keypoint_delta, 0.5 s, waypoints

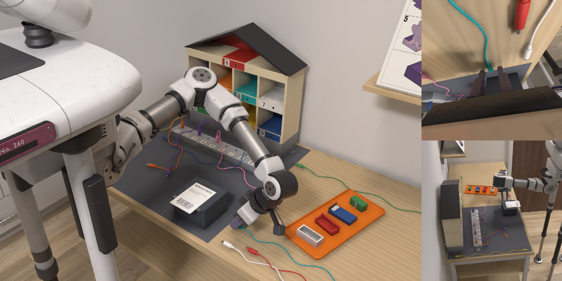R 63 838 905, -42 83 35, -64 0 -77, 26. Base. Camera 865, -1 53 85, 100 2 0

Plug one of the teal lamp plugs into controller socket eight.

R502513499497499501497499501 B499500500
